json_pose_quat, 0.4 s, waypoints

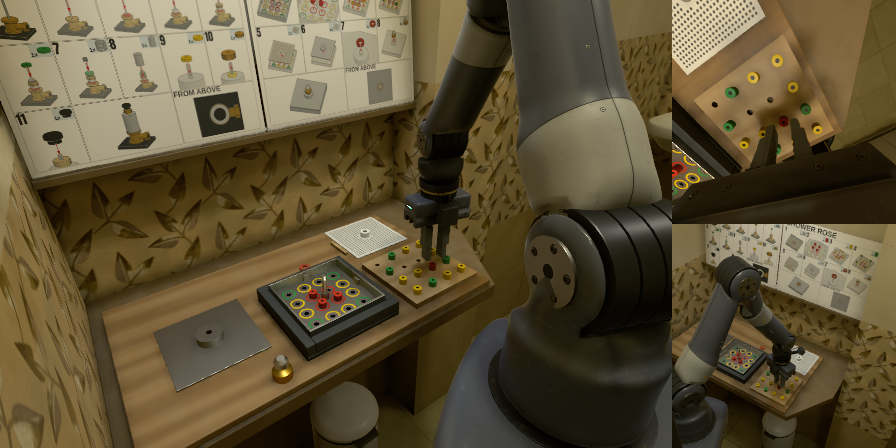R 299 -278 66, 0 0 -100, -66 -75 0, 21. Base. Camera 109 390 492, 46 -75 -47, -87 -50 -5
{"arm": {"position": [0.299, -0.278, 0.066], "rotation": [0.001, -0.936, 0.351, 0.002], "gripper": 0.021}, "base": [0.000, 0.000, 0.000]}

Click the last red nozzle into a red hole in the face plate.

{"arm": {"position": [0.299, -0.278, 0.042]}}
